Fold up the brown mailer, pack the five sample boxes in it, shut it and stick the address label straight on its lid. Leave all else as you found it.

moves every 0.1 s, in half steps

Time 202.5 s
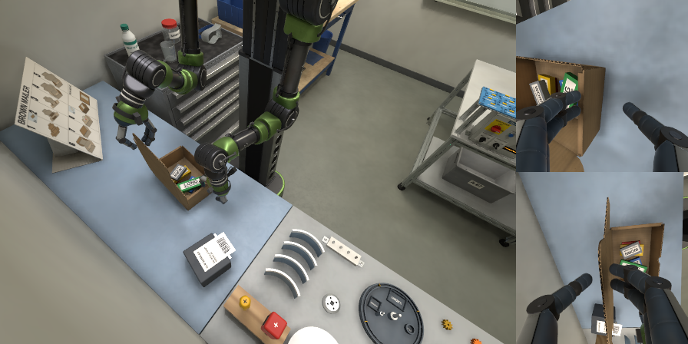C556 R415651379491599490569513571023t500478645i512518647m488518646e443648467 L469700365470591529565542436057t500538645i512463646m488463647e532651424

Rt500504500i500495500m500495500 Li500506501
Rt500504500i500495500m500495500
Rt500504500i500495500m500495500
Rt500504500i500495500m500495500 Li500506500
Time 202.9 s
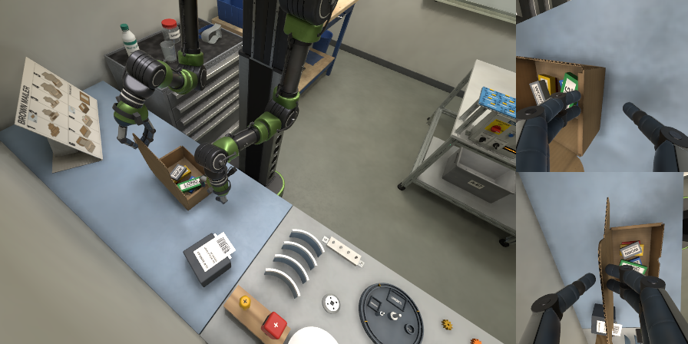C556 R415651379491599490569513571012t500483645i512512647m488512647e443648467 L469700365470591529565542436057t500538645i512463647m488463647e532651423

Rt500504500i500495500m500495500
Rt500504500i500495500m500495500
Rt500504501i500494500m500495500
Rt500504501m500496500
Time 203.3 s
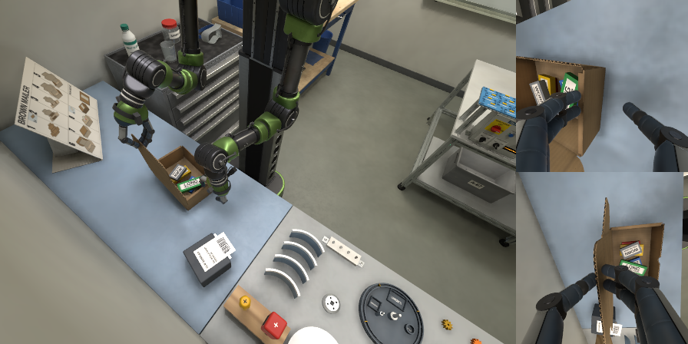C556 R415651379491599490569513571002t500488645i512507647m488507647e443648467 L469700365470591529565542436057t500538645i512463647m488463647e532651423

Rt500505500
Rt500509495i500493496m500493496
Rt500518490i500485492m500486492
R503500505492500508500t500524485i500479488m500480489 Lm500504500
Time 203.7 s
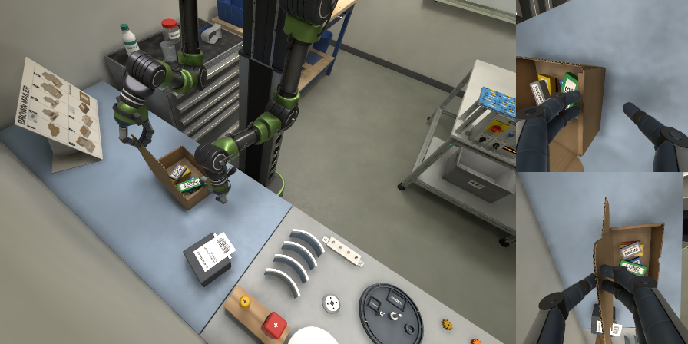C556 R415651379491599490569513571000t500490645i512505647m488505646e443648467 L469700365470591529565542436057t500538645i512463647m488463647e532651423

R510500511478500521500i500480489
R515502516465500533500
R519502521457500539500
R519504523455500542500 Li500505499
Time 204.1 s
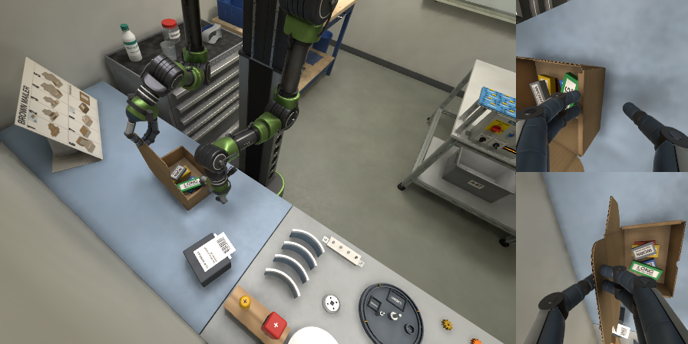C556 R417652381474592472565538566000t500490645i512505646m488505646e446650479 L469700365470591529565542436057t500538645i512463647m488463646e532651423

R519506523454500544500
R521508524454500544500
R523512524456498545500
R526516527457498543500
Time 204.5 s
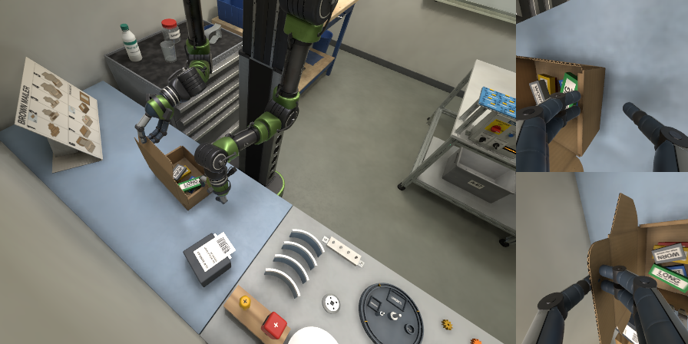C556 R419653384452573451551568552000t500488645i512504646m488504645e446651500 L469700365470591529565542436058t500538645i512463646m488463646e532651423

R526520529456498545500
R526526529454500544500t500526485i500482491m500483491 Li500505500
R526534529454500544500
R524542527454500544500 Li500505500
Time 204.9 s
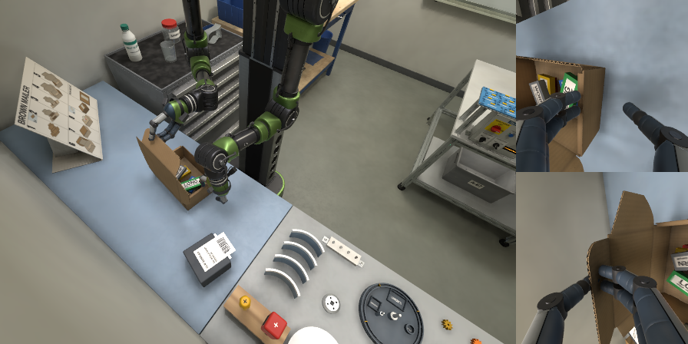C556 R424656389437545436531589532000t500488645i512504645m488504645e442649512 L469700365470591529565542436058t500538645i512463646m488463646e532651423

R521552522454498544500 Li500506501
R513562514457498543500
R505570505459498539500i500484492m500485493
R500560498468500529500
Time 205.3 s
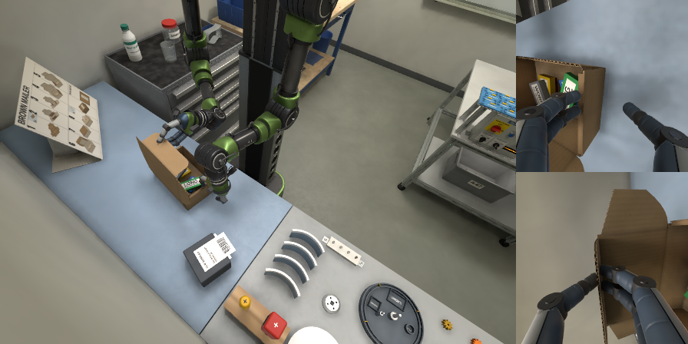C556 R426664391431512428507599509000t500490644i512504646m488504646e441649512 L469700365470591529565542436057t500538645i512463647m488463646e532651423

R499540498481500518500
Rt500523487i500482490m500482491
hold
hold
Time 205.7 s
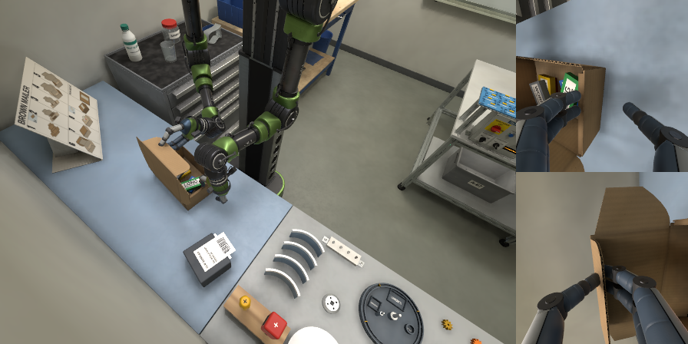C556 R426667391431503427502600503000t500491643i512504646m488504646e442650508 L469700365470591529565542436057t500538645i512463647m488463646e532651423

Li500505500
hold
Lm500504501
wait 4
R499492498506502491500
R498472500519502480500 Lm500504500
R498454500532502469500
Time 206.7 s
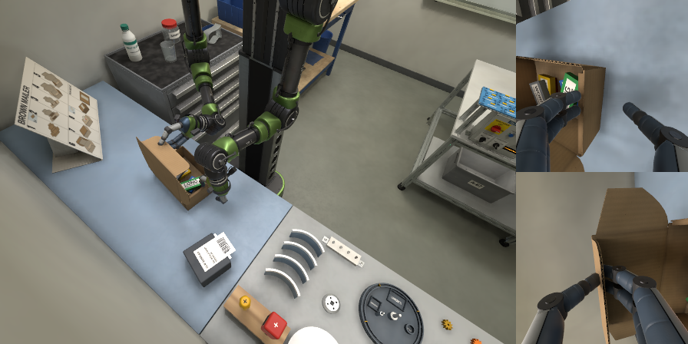C556 R426665391431512428508599509000t500491643i512504646m488504646e441650510 L469700365470591529565542436057t500538645i512463647m488463647e532651423

R497446497541502461500
R497454497538500464500 L503510503
R499470498
hold
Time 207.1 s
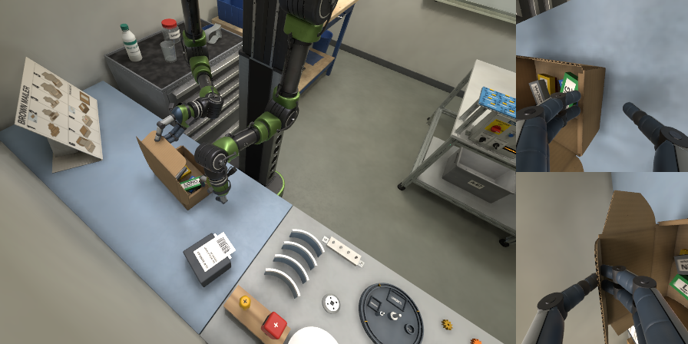C556 R426659391436538433526593527000t500490644i512504646m488504646e440649514 L469700365470591529565542436058t500538645i512463647m488463647e532651423

hold
hold
hold
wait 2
R501496502
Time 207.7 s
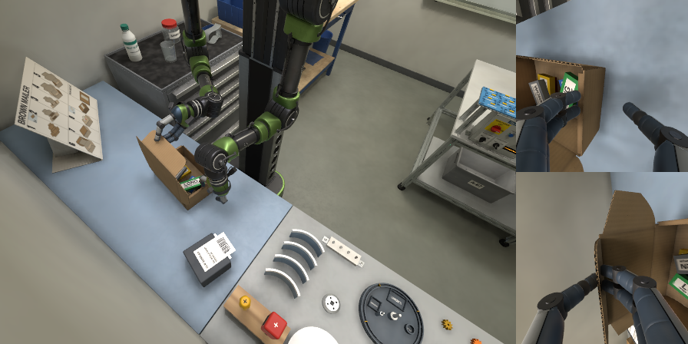C556 R425659390436538433526592528000t500490644i512504646m488504646e440649514 L469700365470591529565542436058t500538645i512463647m488463647e532651423

hold
hold
Rt500522488i500481489m500481489
hold
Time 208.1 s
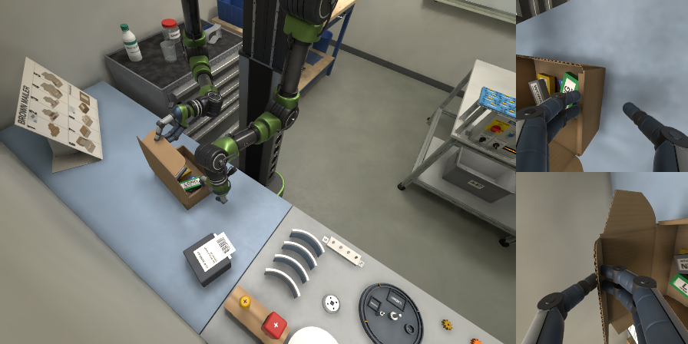C556 R426659391436538433526592528000t500490644i512504646m488504646e440649514 L469700365470591529565542436058t500538645i512463647m488463647e532651423

hold
hold
Rt500512495i500490496m500490496 Lt500498500i500503500m500503500
R505496505t500501500i500499500m500499500 Lt500494499i500505499m500505499
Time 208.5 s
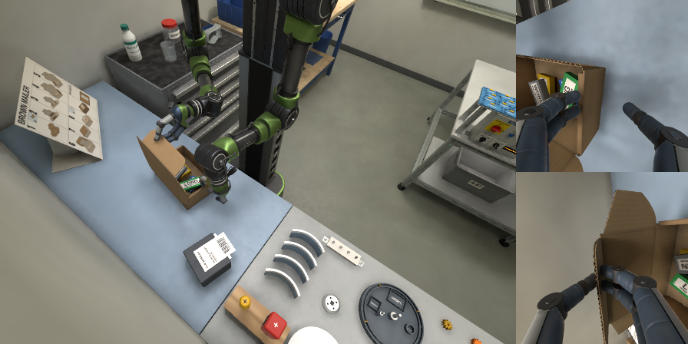C556 R425659391436538433526592528000t500489644i512504646m488504646e440649514 L469700365470591529565542436057t500537645i512462646m488462647e532651423

R513492514t500499500i500501500m500502500 L503508503i500505500
R523486524t500498500i500503500m500503500 Li500505500
R536480538t500497499i500504499m500504499 L503506503t500498500m500505500
R539474544499500496500t500492500i500511500m500512500 L501500502
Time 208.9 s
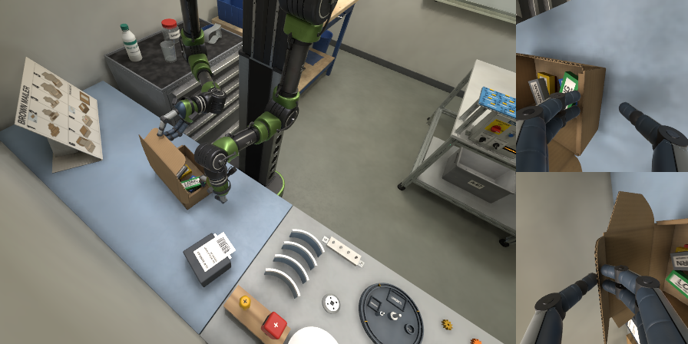C556 R429656395436538433526593527005t500486645i512508646m488508646e438648516 L469700365470591529565542436052t500532644i512463646m488462646e532651424

R507478545497502477500t500481500i500519500m500519500 L502478500
R466484539497504454500t500476500i500523501m500523501 L500452498496504499500
R434492533497506437500t500485500 L496434483487520511500t500497500i500506500m500506500
R424496531494508431500t500495500 L490430467477540525500t500502501i500501500m500501500
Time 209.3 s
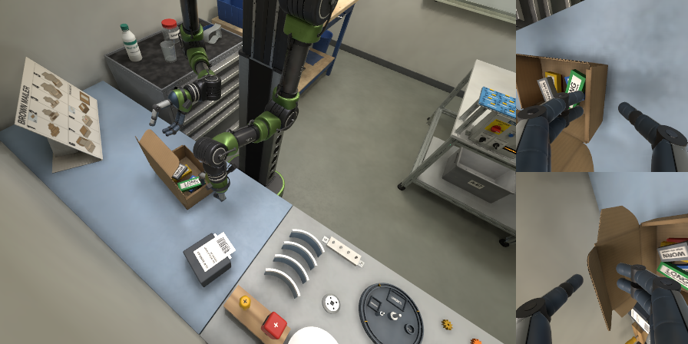C556 R426654400444550434545585526045t500465645i512528647m488528647e436646523 L469694364470591528562541433047t500531644i512467646m488467646e531651423

R424498531494508431500 L487432453471554536500
R427502527492508430500m500502500 L484434449468562539500
R426508523494506431500 L483436444467562541500
R427514519493506428500 L483438444465562541500
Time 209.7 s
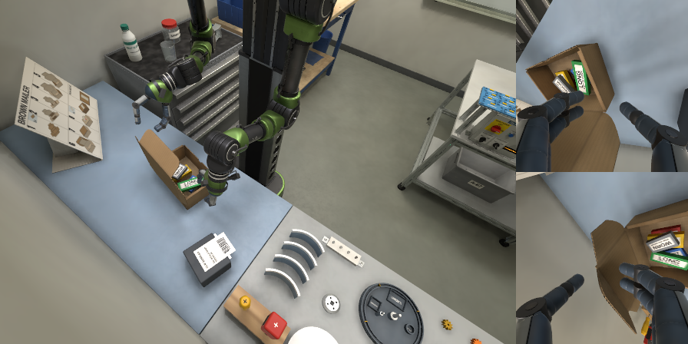C556 R412656405469568434580556520048t500466645i512532647m488532647e447644530 L465682355458587525522536409049t500533645i512467646m488467646e533651424

R428520515493506428500 L485438445465562541500
R434526510493506428500 L485438445465562541500
R439530504494506431500 L484440449465562541500
R449532500494506433500 L481442452467562541500
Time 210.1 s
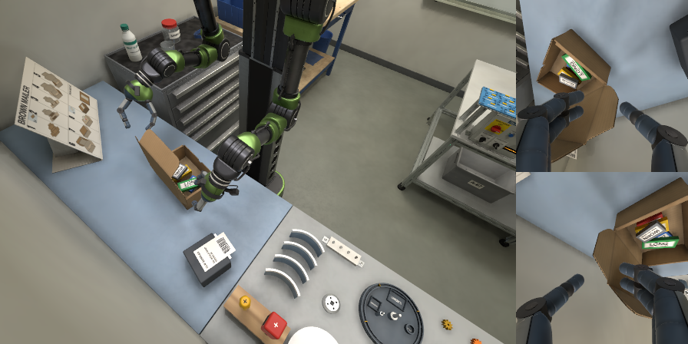C556 R402660407493573432596524516048t500467645i512532647m488532647e461646522 L462673347449582525485521403049t500533645i512467646m488467646e532651421

R467522498495504452500 L477444461467564541500
L475448469468560539500
R498502501 L482462481476542529500
L491478494487522518500
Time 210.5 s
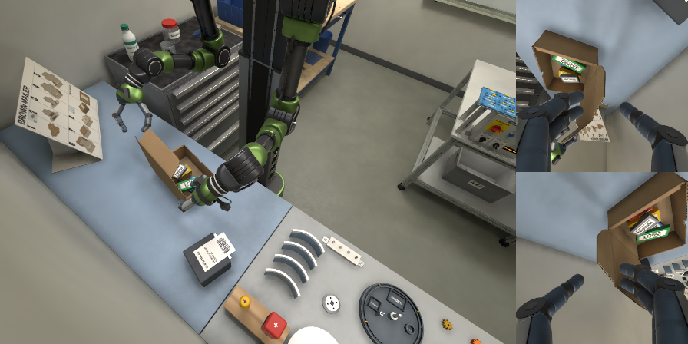C556 R398663406507572431599504514048t500467645i512532647m488532647e462648514 L457664340441574531450496414049t500533645i512467646m488467646e530650415

hold
hold
hold
hold
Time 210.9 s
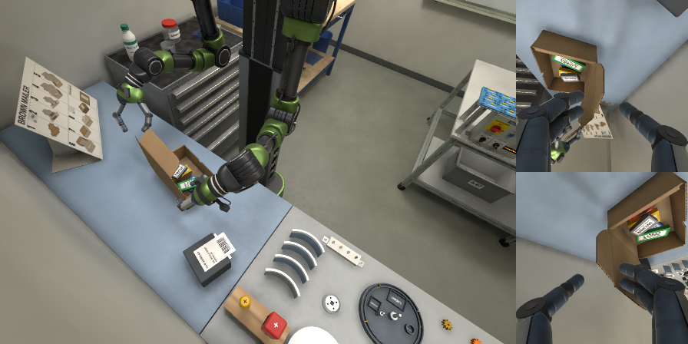C556 R398663406507572431599504514048t500467645i512532647m488532647e462648514 L457663341440573531449494414049t500533645i512467646m488467646e530650414

hold
R505516489 L492510508500502498500
R508534477502498499500 L480522514
R508548467505498497500 L472532520503504497500
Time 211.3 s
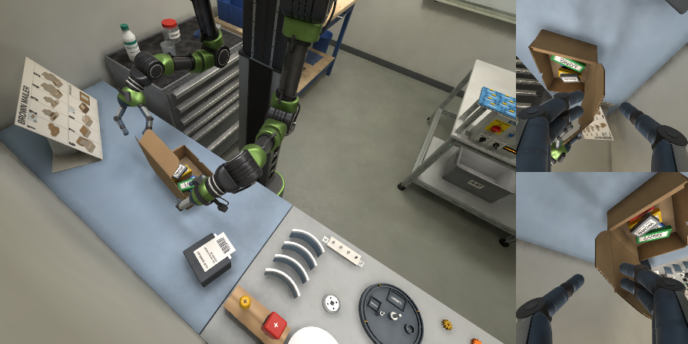C556 R399666404507572431599503514048t500467645i512532647m488532647e461648513 L455665342441574532448495415049t500533645i512467646m488467646e530650415

R509548465 L469536519503504497500
R506534475 L468534521503504497500
L470532520502504499500
R502504499500500500500 L480522516
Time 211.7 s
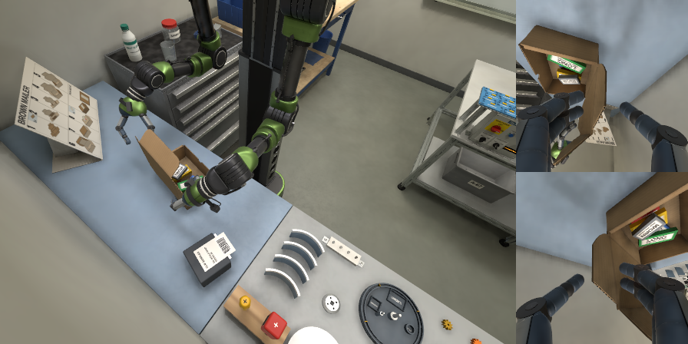C556 R400672400508573432599502515048t500467645i512532647m488532647e458649511 L450671345443574535445498416049t500533645i512467646m488467646e529650415

hold
hold
hold
hold
Rt500504501i500495500m500495500 Lt500496500i500504500m500503500
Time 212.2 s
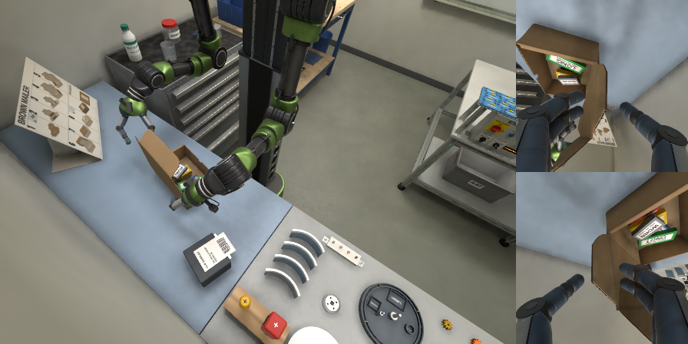C556 R400672400508573433599502515048t500467645i512532647m488532647e458649511 L449672345443574535445498416049t500533645i512467646m488467646e529650415

Lt500495500i500505500m500504500
Rt500505500i500495500m500495500 Lt500495500
Rt500505500i500494500m500495500 Lt500495500i500505500m500504500
Rt500506500i500494500m500495500 Lt500495500i500505500m500504500
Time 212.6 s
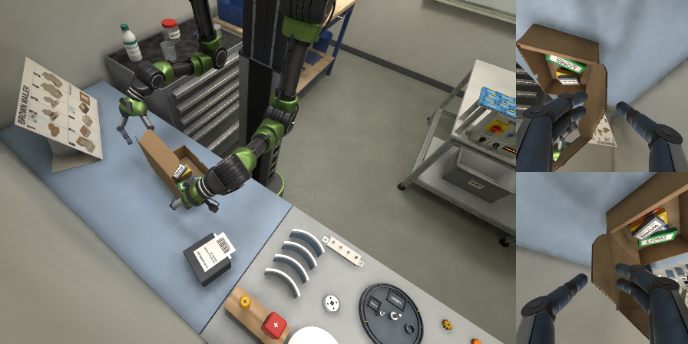C556 R400672400508573433599502515036t500472646i512526647m488526647e458649511 L449672345443574535445498416038t500527645i512473646m488472646e529650415

Rt500505500m500495500 Lt500495500m500504500
Rt500505500i500494500m500495500 Lt500495500i500504500m500504500
Rt500506500i500494500m500495500 Lt500495500i500504500m500504500
Ri500494500m500495500 Lt500495500i500504500m500504500
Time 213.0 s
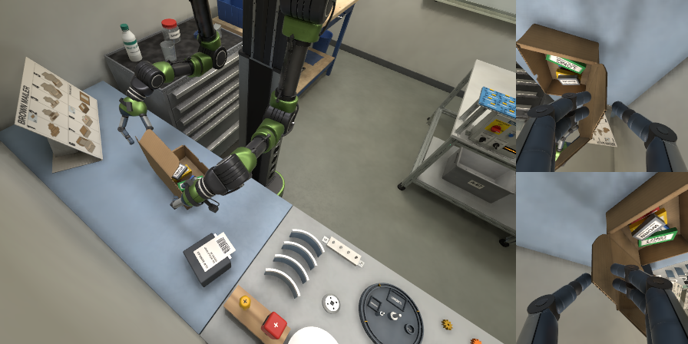C556 R400672400508573433599502515024t500479646i512519647m488521647e458649511 L449672345443574535445498416027t500522645i512478646m488476646e529650415

Rt500505500i500494500m500495500 Lt500495500i500504500m500504500
Rt500505500i500494500m500495500 Lt500495500i500504500m500504500
Rt500505500i500494500m500495500 Lt500495500i500504500m500504500
Rt500505500i500494500m500495500 Lt500495500i500504500m500504500
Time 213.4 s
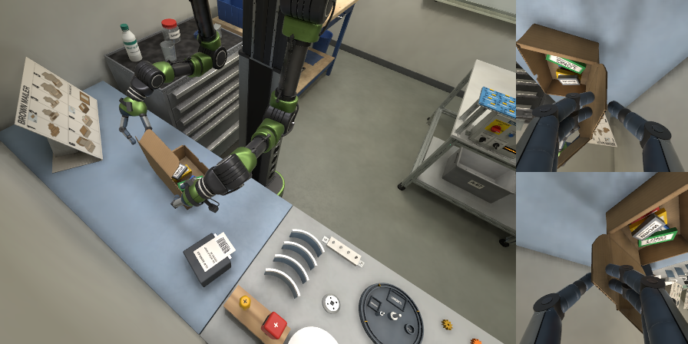C556 R400672400508573433599502515012t500484646i512512647m488515647e458649511 L449672345443574535445498416017t500516645i512482646m488481646e529650415

Rt500505500i500494500m500494500 Lt500495500i500504500m500504500
Rt500505500i500494500m500494500 Lt500495500i500504500m500504500
Rt500505500i500494500m500494500 Lt500495500i500504500m500504500
Rt500505498i500496498m500495498 Lt500495500i500504500m500504500
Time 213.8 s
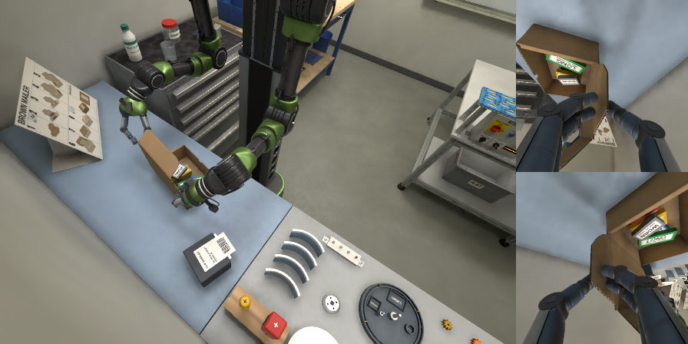C556 R400672400508573433599502515003t500488646i512506647m488512648e458649511 L449672345443574535445498416007t500510646i512486646m488485646e529650415

Rt500514493i500490495m500488494 Lt500495500i500504500m500504500
Rt500522487i500485491m500481490 Lt500498500i500504500m500504500
Rt500523486i500484491m500478489 Lt500501500i500504501m500504501
Rt500523487i500483491 Li500505500m500499500
